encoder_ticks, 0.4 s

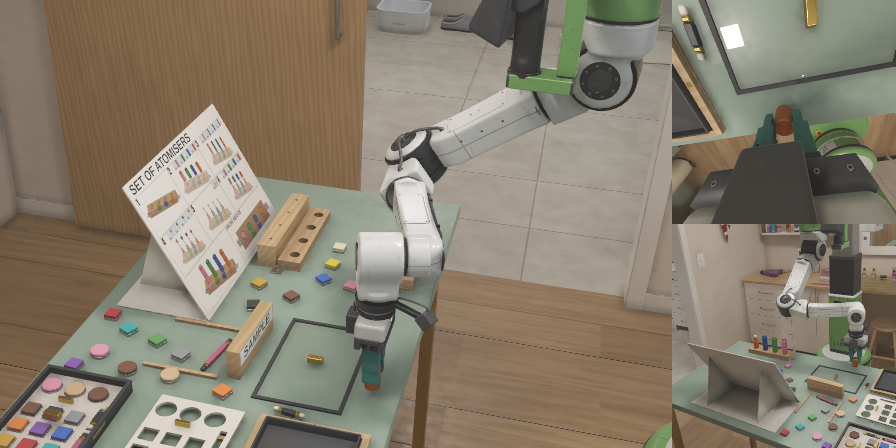R joints 4 57 -102 111 55 -92 107, 612 360 851, 0 0 -100, 6 -100 0, 26. Torso joints 494. Base. Camera 307 1515 1804, 27 -83 -49, -95 -32 2
2089,2693,889,3311,2671,1001,3262,26,494,0,0,2048

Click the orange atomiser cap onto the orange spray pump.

2246,2729,866,3472,2704,946,3251,1,495,0,0,2048
